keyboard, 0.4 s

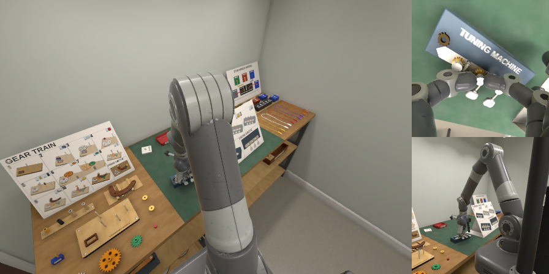R -98 721 538, 3 100 7, 44 -8 89, 7, tips 0 -17 157, 30 94 176, 0 14 159, -30 95 176. Base. Camera 766, 0 65 76, 100 0 0

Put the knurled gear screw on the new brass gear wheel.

> r1 z8 thumb 0 -9 3 middle 0 14 5
